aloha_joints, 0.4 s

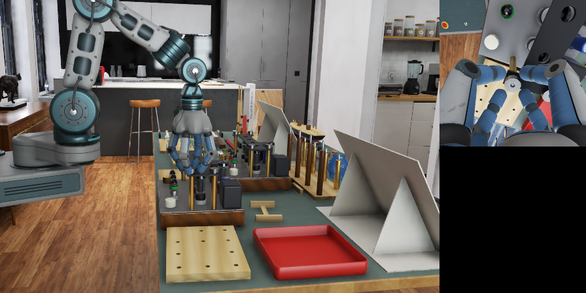R joints 66 -47 4 127 0 49 29, 408 -247 181, 0 0 -100, 67 -74 0, 34, tips 0 -27 157, 27 0 157, 0 26 158, -27 0 157. Torso joints 592. Base. Camera -113 -1197 470, 53 82 -21, 84 -54 2
[1.147, -0.819, 0.074, 2.209, 0.004, 0.858, 0.507, 0.21, 0.000, -0.027, 0.157, 0.027, 0.000, 0.157, 0.000, 0.026, 0.158, -0.027, 0.000, 0.157, 0.592, 0.000, 0.000, 0.000]

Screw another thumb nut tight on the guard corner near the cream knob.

[1.257, -0.970, 0.121, 2.148, 0.004, 0.871, -0.322, 0.21, 0.000, -0.027, 0.157, 0.027, 0.000, 0.157, 0.000, 0.027, 0.158, -0.027, 0.000, 0.157, 0.592, 0.000, 0.000, 0.000]
